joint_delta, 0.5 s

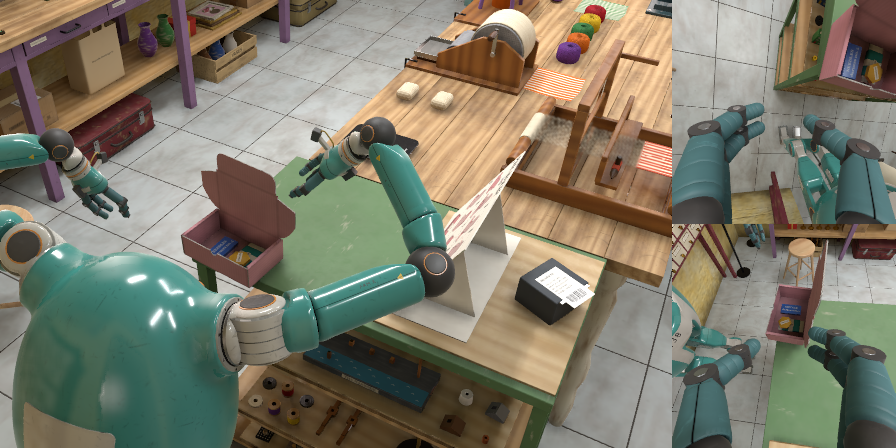R joints 87 70 -37 97 -55 82 -128, 478 -130 1153, 0 71 -71, 100 0 0, 53, tips 0 -35 146, 12 35 147, -12 35 146. L joints 136 114 -120 131 -78 61 -53, 391 326 1000, 29 -24 -93, -7 -97 24, 43, tips 0 30 146, 12 -30 147, -12 -29 147. Torso joints 452. Base. Camera -661 -627 2057, 73 26 -63, 36 -93 2

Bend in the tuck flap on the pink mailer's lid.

R499500500499501501499501t500500500i500500500m500500500 L500499500500500499501501t500500500i500500500m500499500 B480576442
